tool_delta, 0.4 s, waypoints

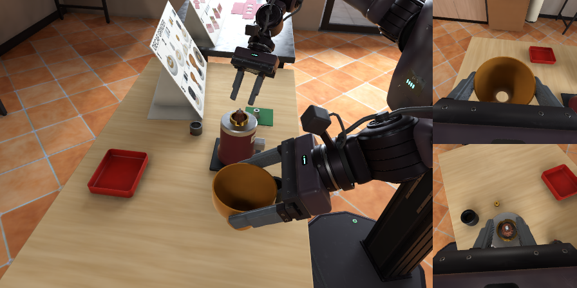R 77 431 664, -31 73 -61, -89 0 45, 38. L 47 357 295, -82 56 13, 15 0 99, 94. Base. Camera 641, 1 67 75, 100 -2 0

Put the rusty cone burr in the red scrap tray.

R469503500501523501500 L500501500500500500494 B500500500
